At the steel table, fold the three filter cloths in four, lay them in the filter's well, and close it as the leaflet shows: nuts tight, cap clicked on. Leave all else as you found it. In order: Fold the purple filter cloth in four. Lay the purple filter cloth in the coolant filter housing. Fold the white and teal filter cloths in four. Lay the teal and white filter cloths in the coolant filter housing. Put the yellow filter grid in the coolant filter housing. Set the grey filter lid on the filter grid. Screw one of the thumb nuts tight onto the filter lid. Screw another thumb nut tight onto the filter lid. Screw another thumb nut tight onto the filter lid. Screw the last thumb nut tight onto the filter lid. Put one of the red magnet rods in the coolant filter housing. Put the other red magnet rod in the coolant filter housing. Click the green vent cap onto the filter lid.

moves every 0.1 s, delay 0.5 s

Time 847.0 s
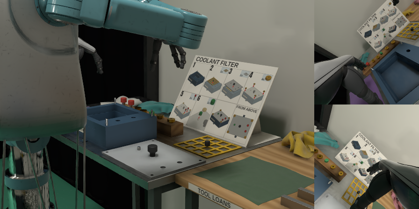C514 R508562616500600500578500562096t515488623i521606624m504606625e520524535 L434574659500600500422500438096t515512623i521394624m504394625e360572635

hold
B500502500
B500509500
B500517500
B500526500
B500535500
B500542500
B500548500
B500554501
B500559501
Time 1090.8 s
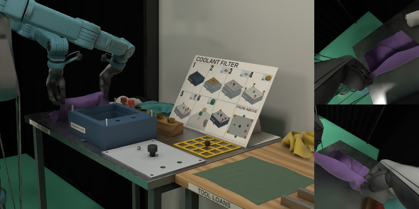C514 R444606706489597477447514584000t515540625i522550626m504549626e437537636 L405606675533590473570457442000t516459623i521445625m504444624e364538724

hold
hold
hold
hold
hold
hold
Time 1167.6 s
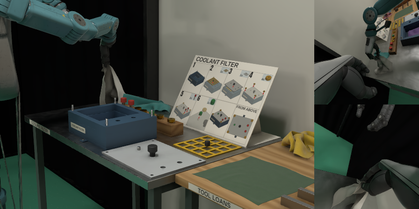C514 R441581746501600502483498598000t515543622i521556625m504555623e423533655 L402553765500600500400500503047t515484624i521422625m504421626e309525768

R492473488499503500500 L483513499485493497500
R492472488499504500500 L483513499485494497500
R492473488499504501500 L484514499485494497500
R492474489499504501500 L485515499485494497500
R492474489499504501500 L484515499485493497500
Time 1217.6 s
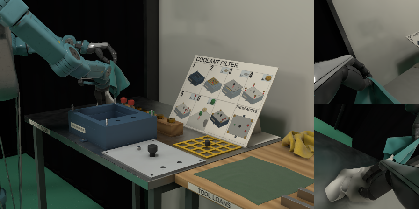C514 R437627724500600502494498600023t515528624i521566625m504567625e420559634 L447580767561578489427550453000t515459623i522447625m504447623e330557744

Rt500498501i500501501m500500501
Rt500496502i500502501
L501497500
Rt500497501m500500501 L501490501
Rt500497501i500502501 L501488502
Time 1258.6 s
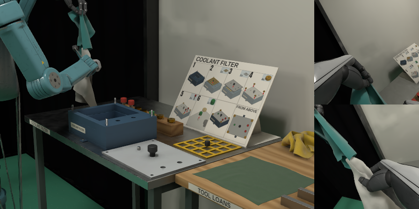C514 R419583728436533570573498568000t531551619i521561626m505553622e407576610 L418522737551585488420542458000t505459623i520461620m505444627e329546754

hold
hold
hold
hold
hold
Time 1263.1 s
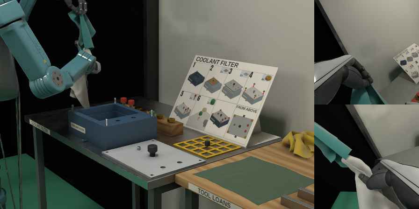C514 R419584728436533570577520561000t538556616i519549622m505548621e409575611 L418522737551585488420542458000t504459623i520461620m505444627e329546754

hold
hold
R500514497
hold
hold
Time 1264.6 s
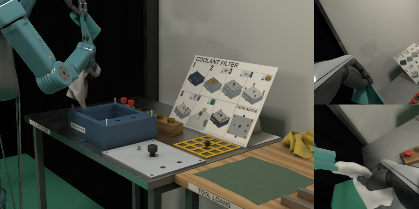C514 R418586728436533570571559538000t537549620i519547622m505548621e414571615 L418522737551585488420542458000t504457623i520462620m505443628e329546754

hold
hold
hold
R499514496492502507500
R499515496488505511500e505496507
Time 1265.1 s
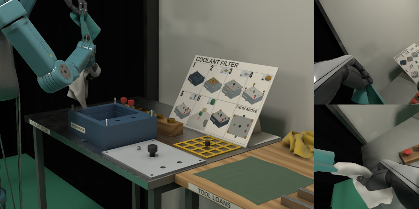C514 R419586729436533570571560536000t537549620i519547622m505548621e415571616 L418522737551585488420542458000t504457623i520462620m505443628e329546754

R500516497485506513500e510492508
R500517496485506513500t484524488e508493509
R500516496489504509500
hold
Rt484527487
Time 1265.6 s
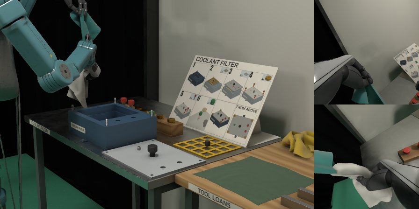C514 R418586728436532570569565533000t537548620i519547622m505548621e415570616 L418522737551585488420542458000t504457623i520462620m505444628e329546754

hold
hold
hold
hold
hold
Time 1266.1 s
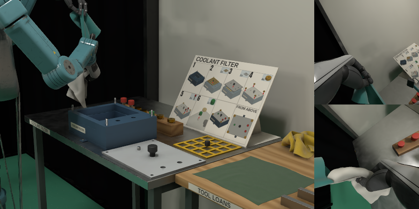C514 R418587729436533570562576521000t537545621i519546622m505548621e418568620 L418523737551585488420542458000t504457623i520462620m505444628e329546754

R500514496495500503500
R499515496491502507500e505496503
R499516496487505511500e509491506
R500517495485506513500e507491509
R500517495485506512500t485531485
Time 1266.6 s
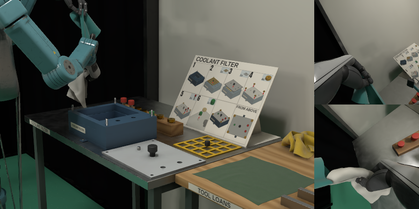C514 R418587729436533570562576521000t537544622i519546622m505548621e418568620 L418522737551585488420542458000t504457623i520462620m505444628e329546754

R499516495488504509500
Rt485534484
hold
R500514495495500501500
hold
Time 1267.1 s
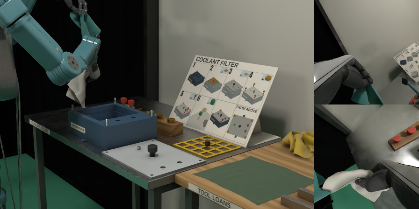C514 R419588729436532570552585509000t536540623i519546622m505548621e421565622 L418523737551585488420542458000t504457623i520462620m505444628e329546754

hold
hold
hold
hold
hold
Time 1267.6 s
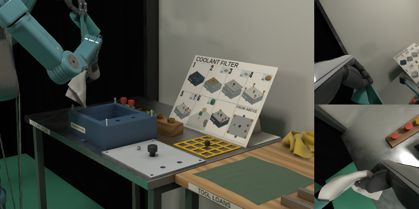C514 R418588729436532570548588504000t534536625i519546622m505548621e421564624 L418522737551585488420542458000t504457623i520462620m505444628e329546754

hold
hold
hold
hold
hold
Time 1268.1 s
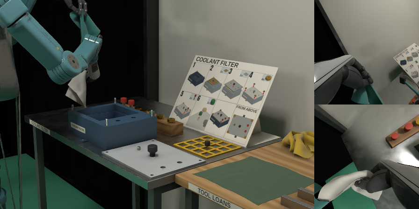C514 R419588729436532570548588504000t534536625i519546622m505548621e421564624 L418522737551585488420542458000t504457623i520462620m505444628e329546754

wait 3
R499516496491502506500
R499518496486505511500
R499518496484506512500t487539482
R499517496485505512500t491539481i500488494m500499499
R500514496489503508500
Rm500499500
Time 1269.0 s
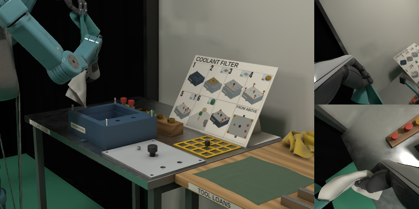C514 R419588729436532570548588504000t534536625i519546622m505548621e421564624 L418522737551585488420542458000t504457623i520462620m505444628e329546754

hold
hold
R499511496
hold
hold
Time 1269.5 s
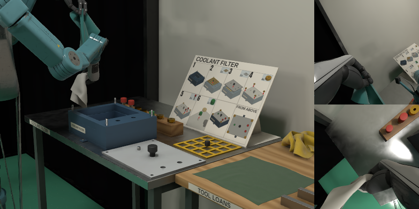C514 R418591729435532569532594486000t527534626i521548623m505547620e421562629 L418522737551585488420542458000t504457623i520462620m505444628e329546754

R499513496493503506500
R499515496488505510500
R500514497486506512500t498542480
R500513497487506512500
R499511497m500497499
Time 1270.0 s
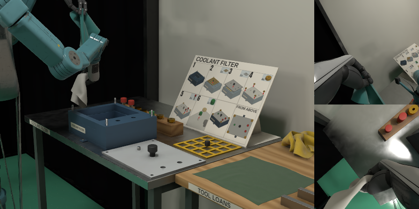C514 R418591729436533569532594485000t523533626i521548623m505548621e421561629 L418522737551585488420542458000t504457623i520462620m505444628e329545754

R499509497495501503500t508542481m500495498
hold
hold
hold
hold
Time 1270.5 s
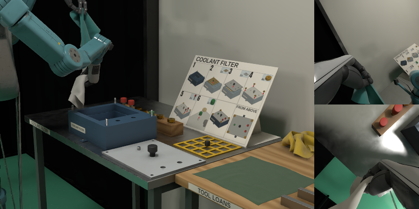C514 R418593728436533569516594470000t512534626i521547623m505550622e420559634 L418521737551585488420543458000t504457622i520462620m505444628e329545754

hold
R500509497494503505500
R500511497490505510500
R500512497488506512500
R499512497488505511500
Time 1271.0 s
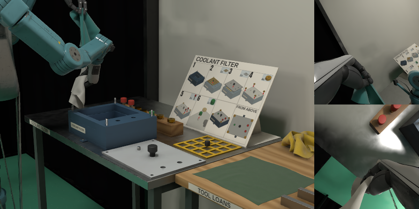C514 R418594728436533569514593467000t509534625i521545622m504551623e420558635 L417521737551585488420542458000t504457622i520462620m505444628e329545754

R499510497491503507500
Rt515541482
Ri499493496
hold
hold
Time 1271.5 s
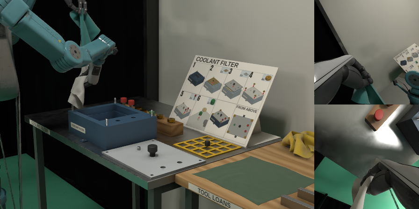C514 R419595728436533569501591458000t505535625i521542621m504551623e420556639 L418522737551585488420542458000t504457623i520462620m505444628e329545754

hold
hold
R500510497494503505500
R499511497490505509500i500497498e502489511
R499512498488505511500e504483515
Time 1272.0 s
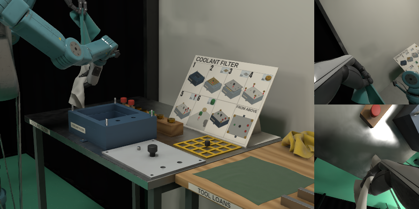C514 R418595728435533569495588453000t501537624i520538619m504552623e420554641 L418521737551585488420542458000t504457622i520462620m505444628e329545754

R500511498488505511500t519536484e502481516
R500510497492504507500e500488511
Re499496504
R500508496
hold
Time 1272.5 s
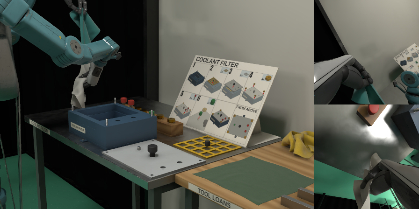C514 R418596728436533569487584448000t500540623i519535617m504553624e420552644 L417521737551585488420542458000t504457623i520462620m505444628e329545754

hold
hold
hold
hold
hold
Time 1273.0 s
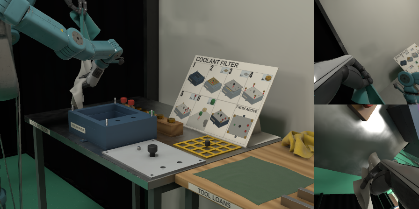C514 R418597728435533569477577441000t497541622i520534616m504553624e421547648 L417521737551585488420542458000t504457623i520462620m505444628e329545754

hold
L499501501
L499507500
L499510500
L499511500
Rt519524491i500505503m500494497 L499508500
R500503499499500500500t517505499i501516507m500499499
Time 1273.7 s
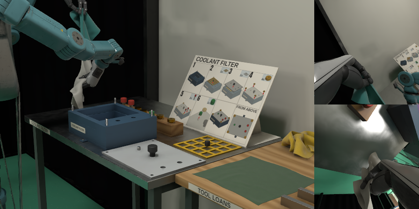C514 R418597729436533569477577441000t497541622i520534616m504553624e421547648 L418522737551585488420542458000t504457623i520462620m505444628e329545754

Rt517492503i501522508m500503500
Rt517490503i502521506m500503500
Rt515492502i502516504m500503500
R499501500t511497500i501508501
Ri500501500
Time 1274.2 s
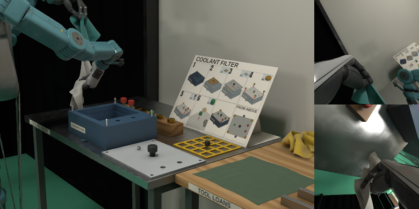C514 R419599728436534569477577440000t498544621i520536617m504556625e421547648 L417526737552585489420543458000t504456622i520462620m505443628e326549753

Rt504498499i499500499m500503500
Rt501496499i499502500m500506500
Rt500496499i500503500m500506500
Rt498497500
Rt498495500i500504500m500503500
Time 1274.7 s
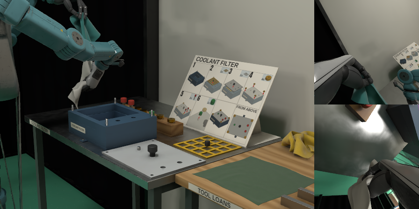C514 R418599728436534568477576440015t518531625i522562626m504560625e421547648 L417526737551585489420543458000t504456622i520462620m505443628e326548753

Rt497493500i500505500m500503500
hold
Rt498498500
Rt498499501i500504500m500504500
Rt499498501i500506500m500505500
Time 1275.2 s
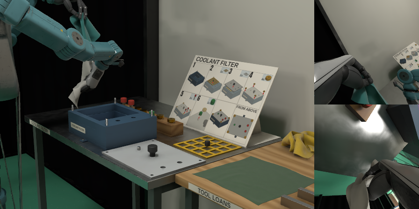C514 R418599728436534568477576440024t519527624i521564625m504566625e421547648 L417527737551585489420542458000t504456622i520462620m505443628e326548753

Ri500505500m500505500
hold
hold
hold
Rt500498500i500502500m500502500
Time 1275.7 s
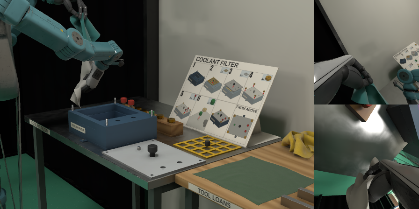C514 R418599728436534568477576440035t516521624i521570625m504571625e421547648 L417527737551585489420542458000t504456622i520462620m505443628e326548753

Rt500495500i500505500m500505500
hold
hold
hold
hold
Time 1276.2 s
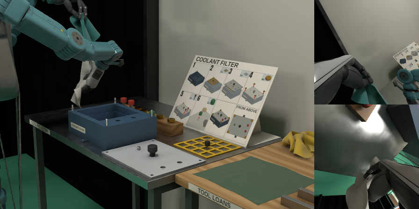C514 R418599728436534568477576440040t515519625i521574625m504574625e421547648 L417527737551585489420542458000t504456622i520462620m505443628e326548753

R501499498t500499500i500501500m500501500
R507495491
R514491483t500498500i500502500m500502500e515505479
R517489478
R516488477t500498500i500502500m500502500
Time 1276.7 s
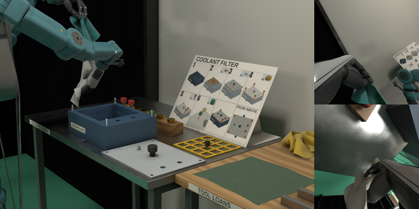C514 R418599728436534568477576440049t515515625i521579625m504579625e421547648 L417527737551585489420542458000t504456622i520462620m505443628e326548753

R516488478
R515489480501499500500 L499500500
R510490486505497495500e511502479 L500502500
R504492493509495490500 L500504500
R500492496511494488500 L500506499
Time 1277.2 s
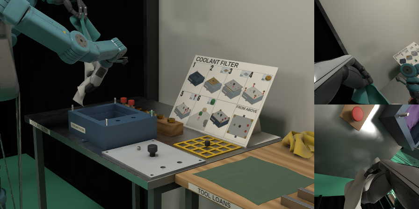C514 R424595720436535569477576440053t515513625i521581625m504581625e426549641 L417527737551585489420542458000t504456622i520462620m505443628e326549753

R499492497512494488500 L499506499
R499492496512494488500 L500505500
R499493496511494488500 L500505500
R500495498507496492500
L500501500
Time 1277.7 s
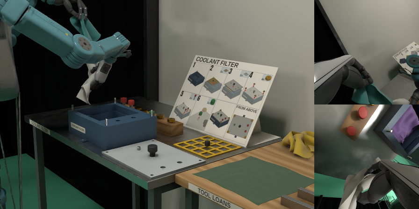C514 R429590713436535568487583446054t515512625i521582625m504582625e431551630 L417528737551585489420542458000t504456622i520462620m505443628e326549753

R500500500
hold
hold
hold
hold
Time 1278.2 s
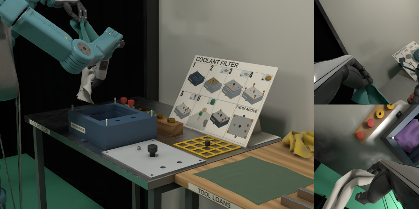C514 R429586712436535569508592461055t515512625i521582625m504582625e433554621 L417530737551585489420542458000t504456622i520462620m505443628e324551752

L499499500
hold
hold
hold
hold
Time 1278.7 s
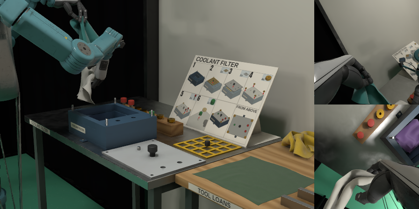C514 R429587711436535569508592461055t515512625i521582625m504582625e433554620 L417530737551585489420542458000t504456622i520462620m505443628e324551752

hold
hold
R500497499505497495500 L500502500
R500494497510495490500 L500504500
R500492496512494487500 L500505499
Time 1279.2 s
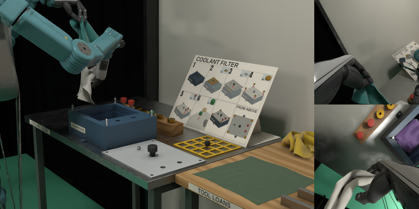C514 R429587711436535569508592461055t515512625i521582625m504582625e433554620 L417530737551585489420542458000t504456622i520462620m505443628e324551752

R500492496512493487500 L500505499
R499492497512493487500 L500506499
R499492497512494488500 L500506500
R500493496511494488500 L500506499
R500493496511494487500 L500505499
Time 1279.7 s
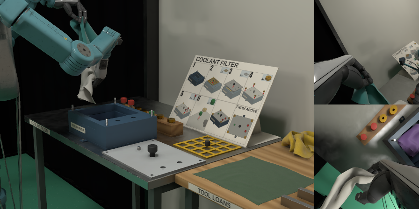C514 R429585711436534569516593468055t515512625i521582625m504582625e433555618 L417531737551585489420542458000t504456622i520462620m505443628e324551752

R499492496512494487500 L500505500
R499492497512494488500 L500505500
R500494498512493488500e500500484 L500506499
R500495500512493488500 L500506499
R499495501512494487500 L500505500
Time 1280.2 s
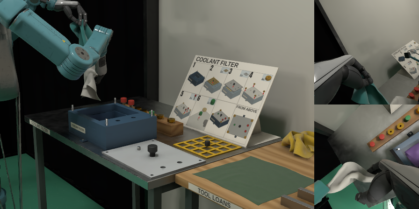C514 R429581709436535568542590494055t515512625i521582625m504582625e433557609 L417534736551585489420542458000t504456622i520462620m505443628e322553751

R499495501512494487500 L500505500
R499495501512494488500 L500505500
R499494501512494488500 L500506499
R499495501511494488500 L500506499e497501501
R499495501511494487500 L500505500e497500501
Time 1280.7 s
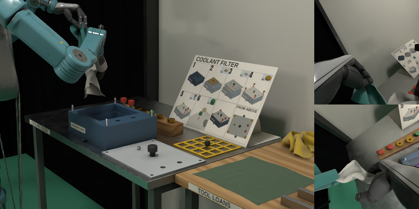C514 R429577708435534568561577520055t515512625i521582625m504582625e433558600 L417537736551585489420542458000t504456622i520462620m505443628e321554750

R499496501512494487500 L500504500e497501500
R499495501512494487500 L500505500
R499495501512494488500 L500506499
R499495501512494488500 L500506500
R500495501512494487500
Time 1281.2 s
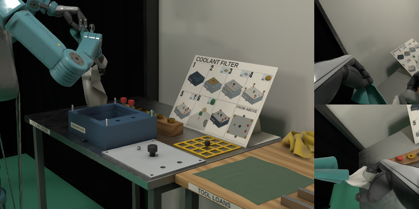C514 R428574709436535568573554542055t515512625i521582625m504582625e431560595 L417540736551585489420542458000t504456622i520462620m505443628e319556750

R499495501512493487500
R498495501512493488500
R499495501511494489500
R500497501507497493500
hold
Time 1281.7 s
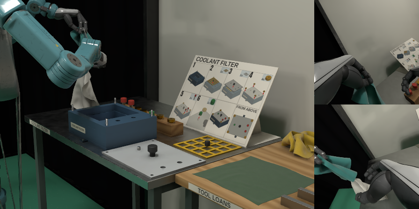C514 R427572709436534569577524559055t515512625i521582625m504582625e430560590 L417543736551585489420542458000t504456622i520462620m505443628e318557749

hold
hold
hold
hold
hold
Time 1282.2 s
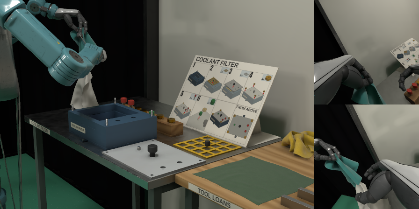C514 R427570710436534569573500568055t515512625i521582625m504582625e431558588 L417543736551585489420542458000t504456622i520462620m505443628e318557749

hold
hold
hold
hold
hold
